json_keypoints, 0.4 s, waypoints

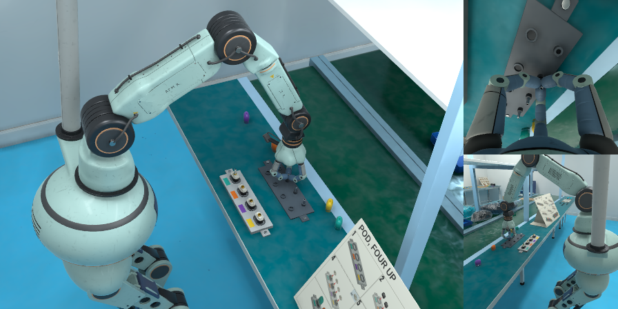R 490 -33 21, 0 0 -100, 100 -3 0, 3, tips 0 -9 133, 8 5 133, -9 5 133. Base. Camera -189 -1161 1348, 29 67 -69, 92 -39 1
{"arm": {"points": [489.9, -33.4, 140.7, 478.6, -32.7, 20.7, 501.4, -33.5, 20.7], "thumb": [0.0, -8.6, 132.7], "index": [8.5, 4.7, 132.7], "middle": [-8.7, 4.8, 132.5]}, "base": [0.0, 0.0, 0.000]}

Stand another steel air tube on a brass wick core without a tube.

{"arm": {"points": [464.9, -32.4, 178.7, 454.7, -31.7, 58.7, 475.2, -32.4, 58.7], "thumb": [0.0, -7.4, 132.0], "index": [6.1, 3.6, 131.3], "middle": [-6.7, 3.7, 131.1]}}
